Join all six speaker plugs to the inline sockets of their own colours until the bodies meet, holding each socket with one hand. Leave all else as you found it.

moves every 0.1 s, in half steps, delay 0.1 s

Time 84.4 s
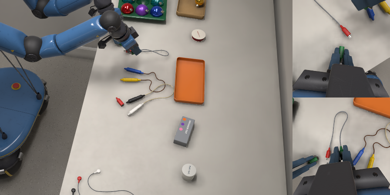C552 R510836563544587523547500412012e412820544 L492847585540583461431500428013e406845628

L500500500500500500510
L498500501500500500509
hold
L500498500
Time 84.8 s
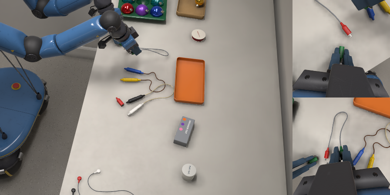C552 R510836563544587523547500412012e412820544 L491847586540583461431500428013e406845628

hold
hold
hold
hold
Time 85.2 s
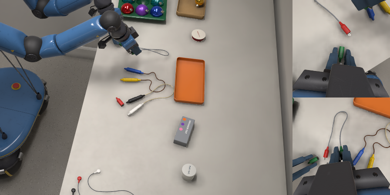C552 R510836563544587523547500412012e412820544 L492847585540583461431500428022e406845628

L499494498
L499476498
L503464500503500497500
L511474504514500488500
